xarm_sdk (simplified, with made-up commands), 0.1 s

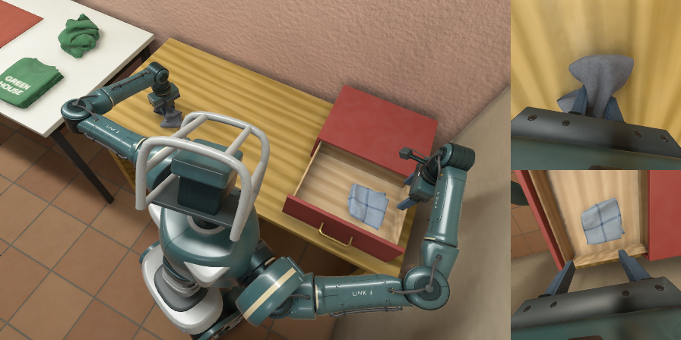R 524 -267 1022, -3 7 -100, 92 38 0, 80. L 223 578 815, 0 0 -100, 100 2 0, 25. Base. Camera -94 -246 1801, 36 35 -86, 76 -65 6
right.set_servo_cartesian([523.5, -267.0, 1022.5, 179.8, -4.2, 112.6])
right.set_gripper_position(616)
left.set_servo_cartesian([222.8, 577.8, 815.0, 179.9, 0.2, 91.2])
left.set_gripper_position(193)
base.move(0.0, 0.0, 0.0)

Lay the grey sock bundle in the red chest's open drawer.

right.set_servo_cartesian([523.6, -266.7, 1022.6, 179.8, -4.1, 112.6])
left.set_servo_cartesian([222.8, 575.2, 829.0, 180.2, 0.2, 91.3])
left.set_gripper_position(188)
